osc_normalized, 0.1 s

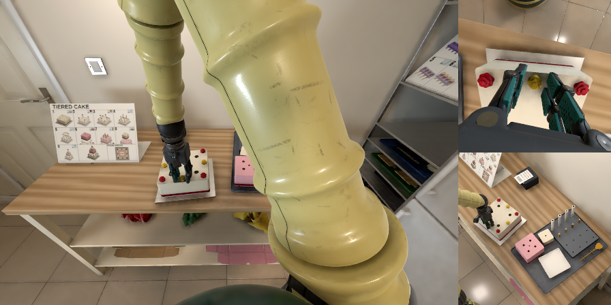R 620 -203 113, 0 0 -100, 66 75 0, 37. Base. Head -37 38. Camera 118 -53 616, 62 -48 -62, -61 -80 0

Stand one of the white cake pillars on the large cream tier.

[0.000, -0.001, 0.035, 0.000, 0.000, 0.000, 0.33, 0.000, 0.000, 0.000, 0.000, 0.000]
